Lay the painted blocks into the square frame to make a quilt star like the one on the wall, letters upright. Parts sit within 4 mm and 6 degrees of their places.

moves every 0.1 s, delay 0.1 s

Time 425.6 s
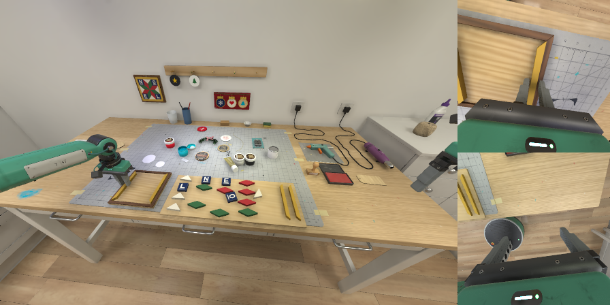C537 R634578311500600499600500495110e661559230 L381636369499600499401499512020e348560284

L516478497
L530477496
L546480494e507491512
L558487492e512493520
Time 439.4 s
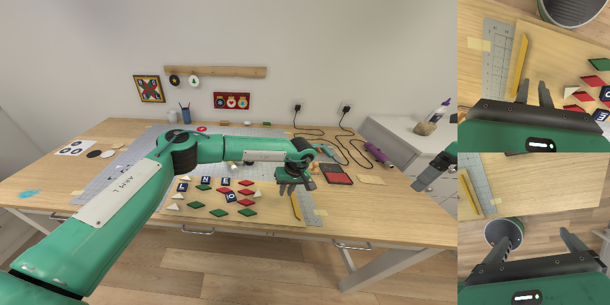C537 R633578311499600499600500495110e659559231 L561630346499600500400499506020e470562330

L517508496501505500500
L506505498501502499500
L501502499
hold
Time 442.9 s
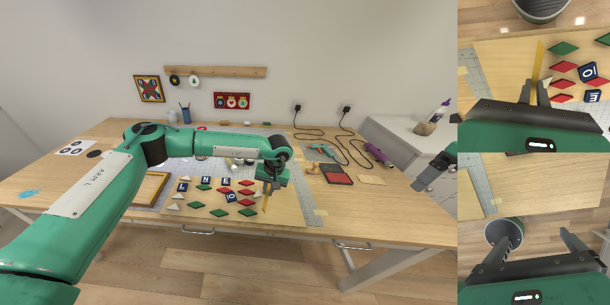C537 R633578311499600499600501495110e660559230 L526625345500600501412499547012e437557336

L430500498499519501500
L430499498500519500500
L429500499500519500500
L428500500500518501500
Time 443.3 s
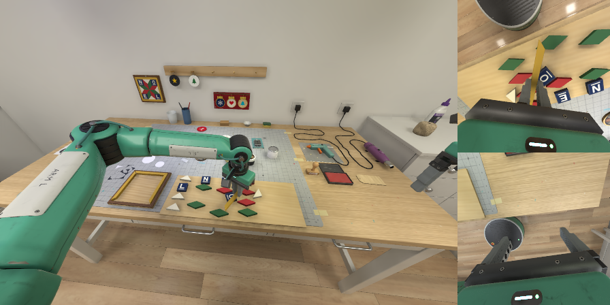C537 R634578311499600499600501495110e660559230 L500625345500600501426500567012e408555332

L429500499499518501500
L430500499499519501500e441497472
L430500499500519500500
L430499499500519500500
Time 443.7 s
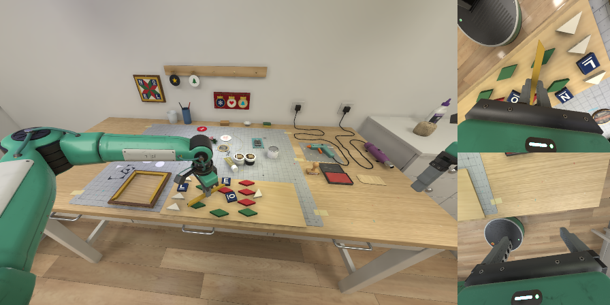C537 R634578311499600499600501495110e660559230 L470625346500600500447500585012e381555320

L429499499500518501500
L430500499500518501500e454500458
L431500499500519501500e457499455
L430501500500519500500e461504453
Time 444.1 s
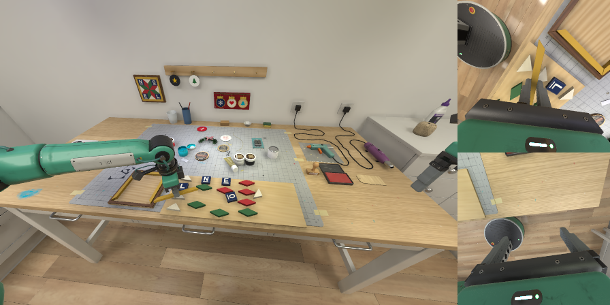C537 R634578311499600499600501495110e660559230 L436625346500600500476500597012e360555301

L430504499500519500500e465506452
L432507499500518501500
L435510499500517501500
L446510499500515501500
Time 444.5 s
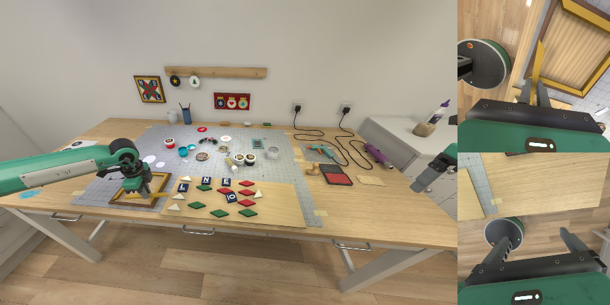C537 R634578311500600499600500495110e661559230 L411629347500600500499500600012e346559281

L457509500500512501500
L474508500500507500500
L488505499500504500500
L496502499
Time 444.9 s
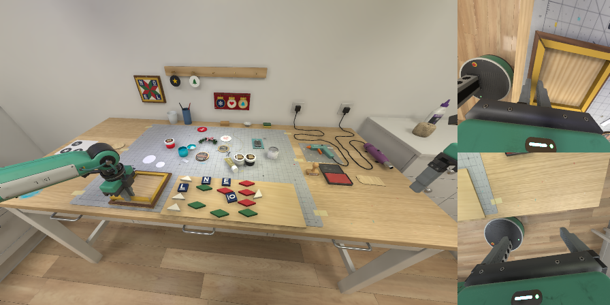C537 R634578311500600499600500495110e661559230 L399633347500600499512501599012e343560274

hold
hold
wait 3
L501499500
hold
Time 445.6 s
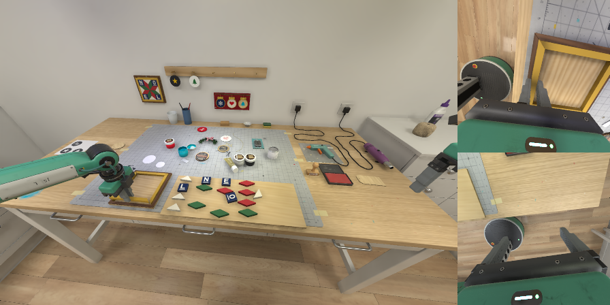C537 R634578311500600499600500495110e661559230 L398633347499600500512501599012e343560274

hold
hold
L500501498
L500503498
L500504499
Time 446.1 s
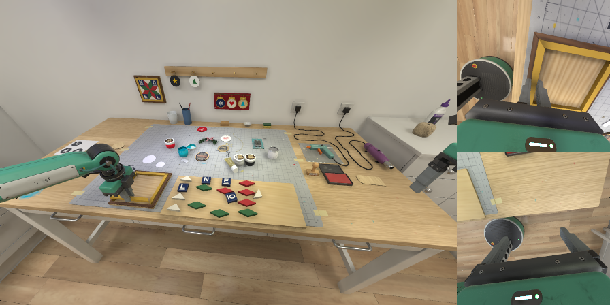C537 R634578311500600499600500495110e661559230 L399633347499600500512501599012e343561274

L500505500
L500505500
L500503501
L500501502
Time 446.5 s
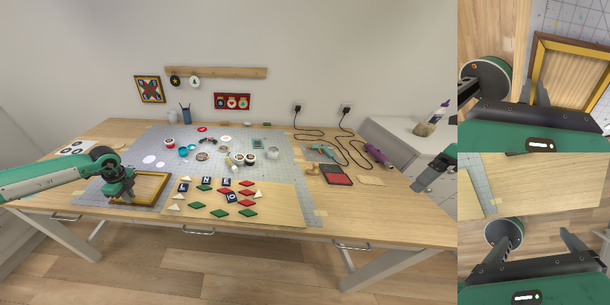C537 R634578311500600499600500495110e661559230 L399636347499600499512501599012e343561275

L500502501
L500503500
L500504499
L500503498
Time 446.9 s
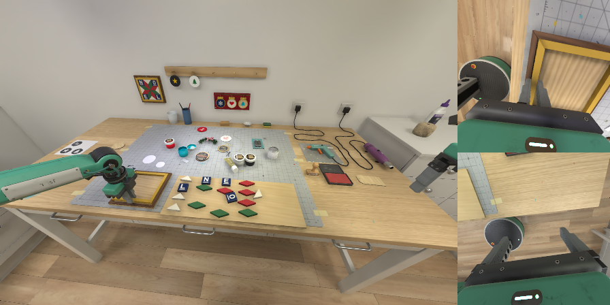C537 R634578311500600499600500495110e661559230 L399637348499600499512501599012e343562275

L500502497
hold
hold
L499499498500500500510
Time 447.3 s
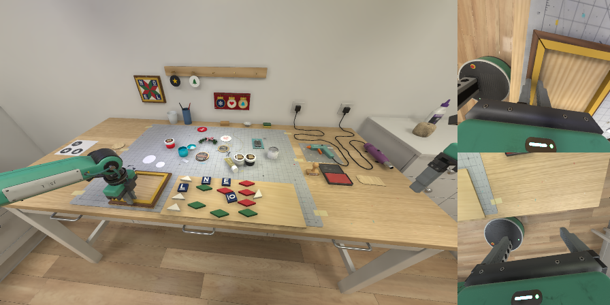C537 R634578311500600499600500495110e661559230 L399638347499600500512500599012e343562275

L499499498500500500508
hold
hold
hold
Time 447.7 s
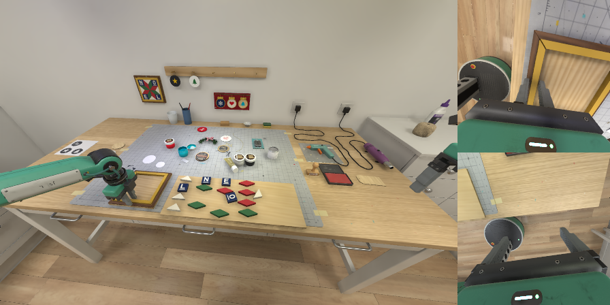C537 R634578311500600499600500495110e661559230 L399638347499600500512500599020e343562275

L501495500
L502489499500500500529
L509481499500503500500
L519476500500507500500e505491510
L535477501500512500500e510491522
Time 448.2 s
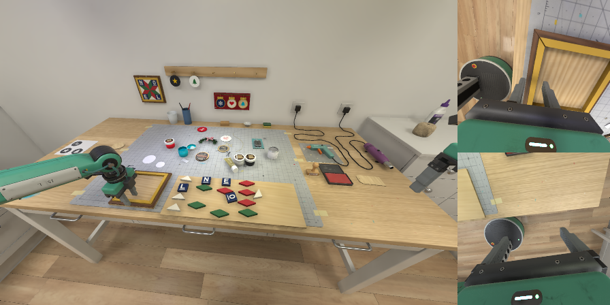C537 R634578311500600499600500495110e661559230 L402632347499600500515500599050e344560277

L551482502500517500500e516491533
L562490502500520500500e523493543
Re500499501 L568495502500522500500e531495549
L569499502500523500500e536496551
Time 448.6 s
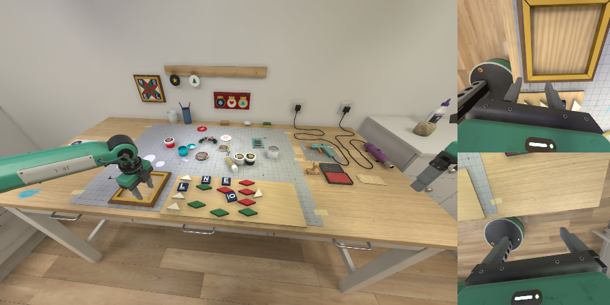C537 R634578311500600499600500495110e661559230 L424626348499600500540501592049e354557294

L569500502500523500500e541497550
L569499502500523499500
L569500502500524499500
L568501502500523500500
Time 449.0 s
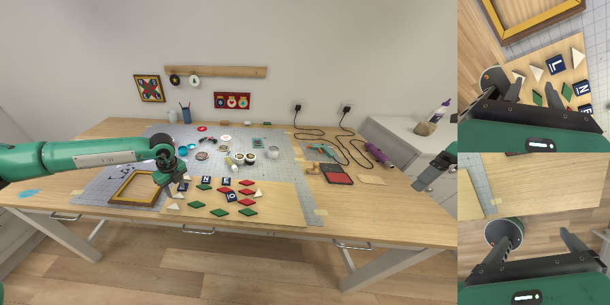C537 R634577311500600499600500495110e660559231 L454625349499600500569501572049e373554314

L568503502500523500500e556502539
L568507502500523499500e560504535
L566510502500522499500e559505529
L556512501500519500500e553508522
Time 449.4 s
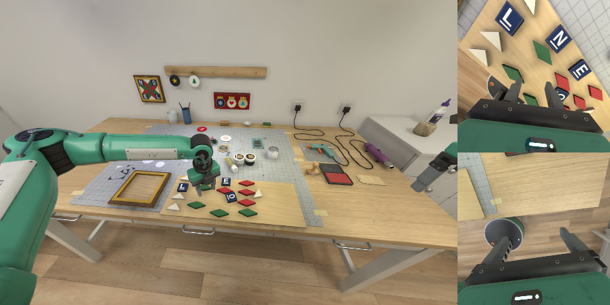C537 R634578311500600499600500495110e660559230 L484628350499600499590501544049e399557329

L544511501501515500500
L528509501501510499500
L513506500500505499500
L503503500
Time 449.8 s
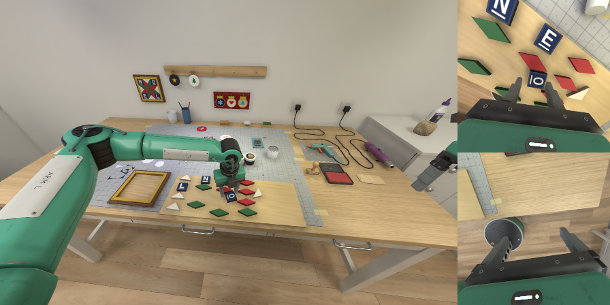C537 R634577311499600499600501495110e660559231 L501632350499600500597501525049e411559333

hold
hold
L499499499
hold
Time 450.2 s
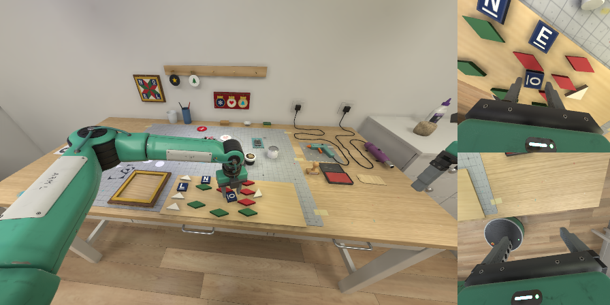C537 R634577311499600499600500495110e660559231 L502633350499600500597501525049e412559333

hold
L498499499
hold
L498499499
hold
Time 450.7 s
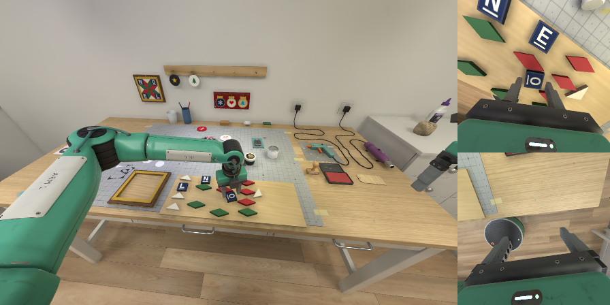C537 R634577311499600499600500495110e660559231 L501633350499600500597501525049e412559333

hold
L499504499
L499508499
L499509499
L499507499
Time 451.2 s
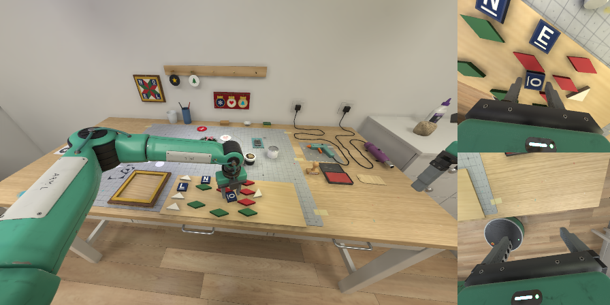C537 R634577311499600499600500495110e660559231 L501635350499600500597501525049e412561333

L499504499
hold
hold
L500499499500500500487
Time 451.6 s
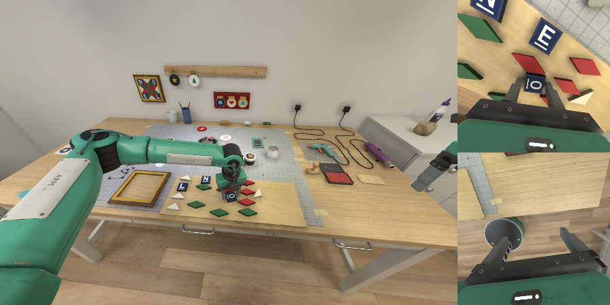C537 R634577311499600499600500495110e660559231 L501637350499600500597501525049e412561333

hold
L499499499
hold
L499499499501500499495
hold
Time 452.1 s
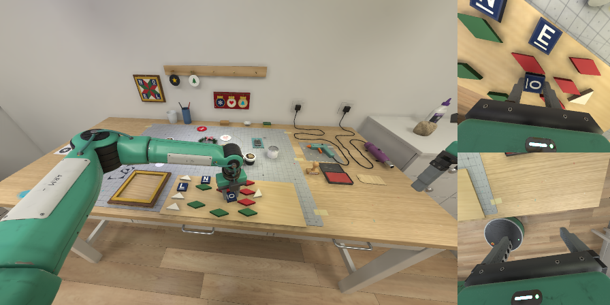C537 R634577311499600499600500495110e660559231 L501637350499600500597501525041e412561333

L499499499500500500500
hold
hold
L499494499
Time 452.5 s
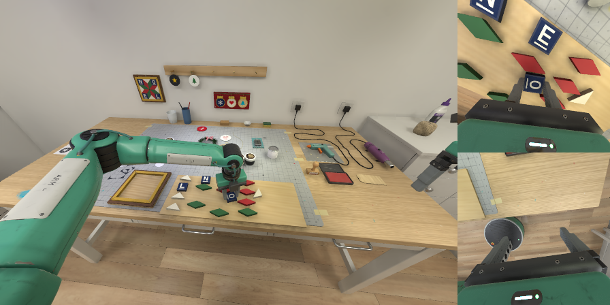C537 R634577311499600499600500495110e660559231 L501637350499600500597501525041e412561333

L498487499
L496479500500499500500
L492475501500497500500
L480478505500492500500
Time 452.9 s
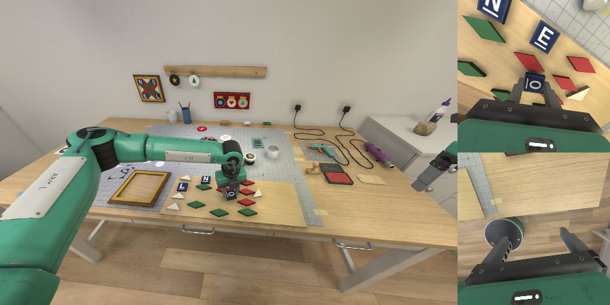C537 R634577311499600499600501495110e660559231 L500629351499600500596501527041e410557333

L466484509500487500500
L451490514500482500500
L442496516500478500500
L436500517500476500500e454497478
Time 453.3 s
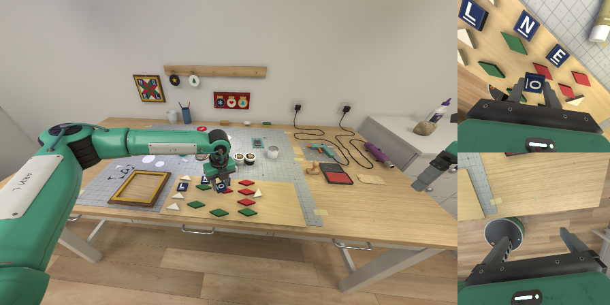C537 R634577311499600499600501495110e660559231 L481625357499600500586501551041e394555327

L435500518500475500500
L435499519500474500500
L435500518500474500500
L434501518500475500500
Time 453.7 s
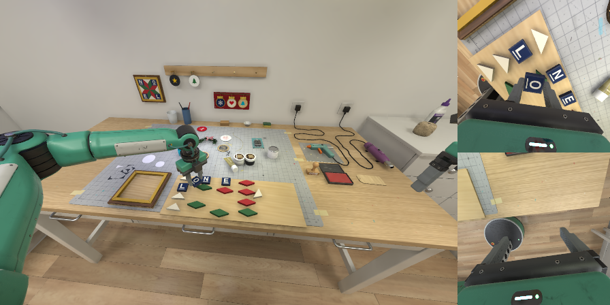C537 R634578311499600499600501495110e660559230 L457625364500600499565501576041e375556316

L434503519500475501500e473501477
Re500499502 L436507518500475501500e477501479
L440508517501477500500
L448510515501480500500
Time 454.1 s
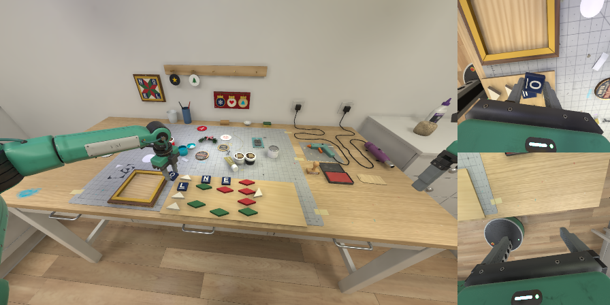C537 R634577311499600499600501495110e660559230 L430627373499600499532501595041e364557306

L459510511500484500500
L476507507500491501500
L488504503500496501500
L496502500
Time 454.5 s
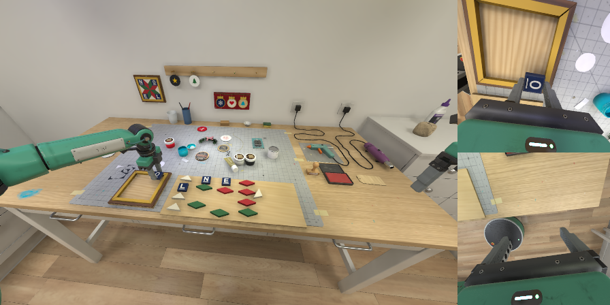C537 R634578311500600499600500495110e661559230 L415632377499600499513501599041e361559303

L499500499501499500500
hold
hold
hold
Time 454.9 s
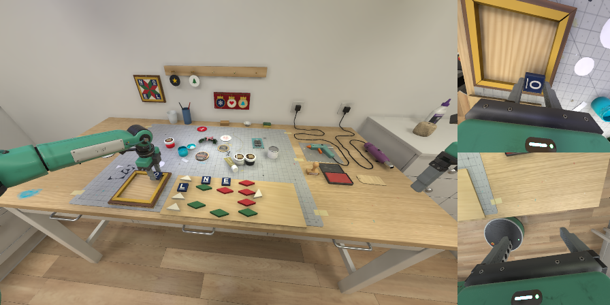C537 R634578311500600499600500495110e660559230 L414632378499600500512500599041e361559303

hold
hold
L501500499
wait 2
L499499499
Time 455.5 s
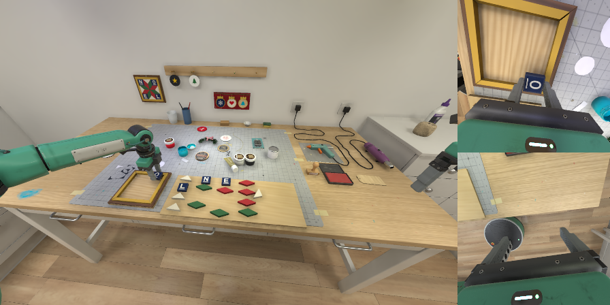C537 R634578311500600499600500495110e660559230 L415632378499600500512500599041e361559303

hold
L499501499
L499504499
L499507499
L499507499
L500506500
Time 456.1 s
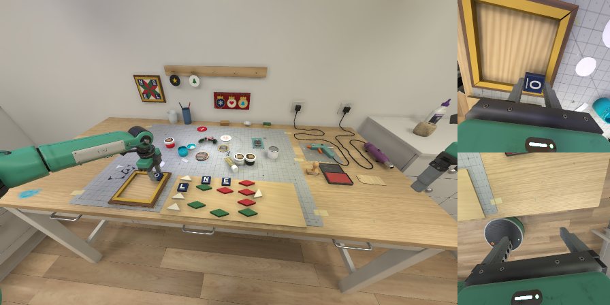C537 R634578311500600499600500495110e660559230 L414635378499600500512501599041e361560303

L501503501
L502501501
hold
L501500500
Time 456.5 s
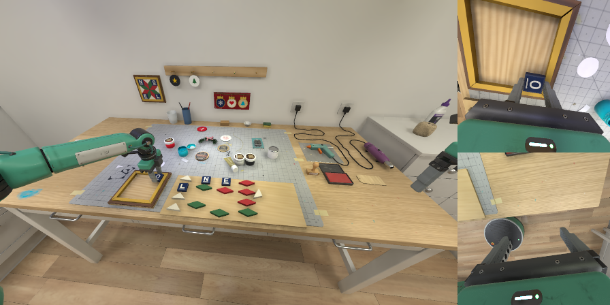C537 R634578311500600499600500495110e660559230 L415636378499600500512500599041e362561304

hold
hold
L500499499500500500510
L500499499500500500508
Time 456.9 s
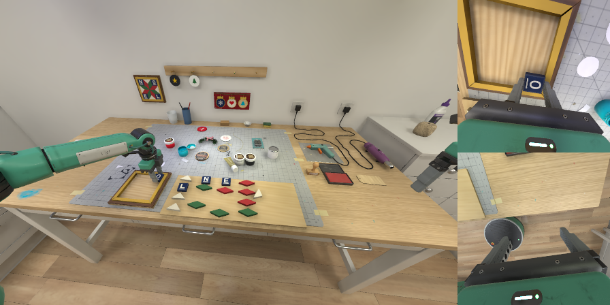C537 R634578311500600499600500495110e661559230 L415636378499600500512501599050e362561304

hold
hold
L499498499
L499494498
L501488497500500500488
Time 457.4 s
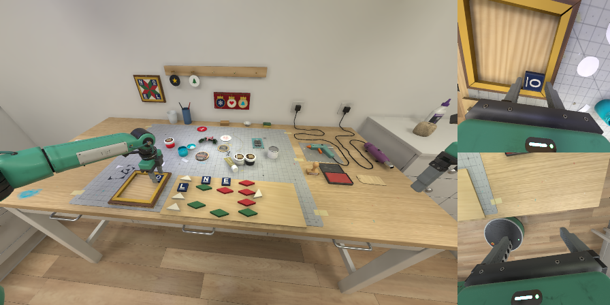C537 R634578311500600499600500495110e660559230 L415636378499600500512501599049e362561304

L506482492
L511478484500501500500
L519480473e496490495
L527485464500501500500e496492495
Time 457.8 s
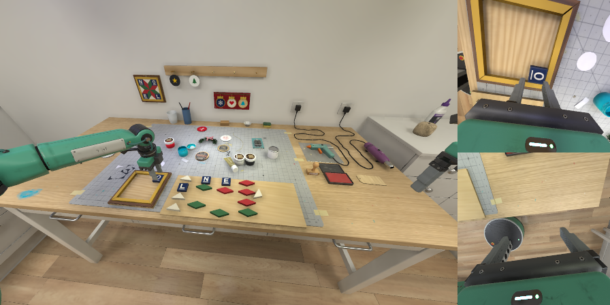C537 R634578311500600499600500495110e660559230 L419628373499600500513500599037e360557302

L532494458e497495496
L534502454500501499500
L535508454
L533511456499501500500
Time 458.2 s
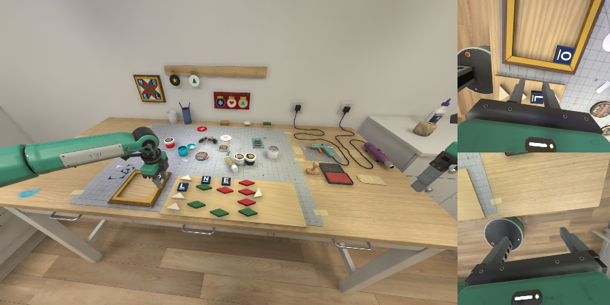C537 R634577311499600499600500495110e660559231 L433626355499600500514500599037e359556300

L528513463499501500500
L522512471
L513509481500501499500
L506506490
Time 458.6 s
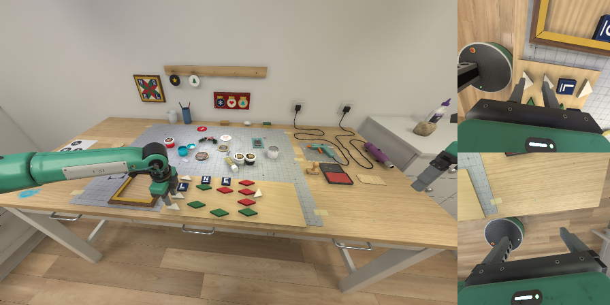C537 R634577311499600499600500495110e660559231 L444631341499600500515500599037e361558303

hold
hold
hold
hold
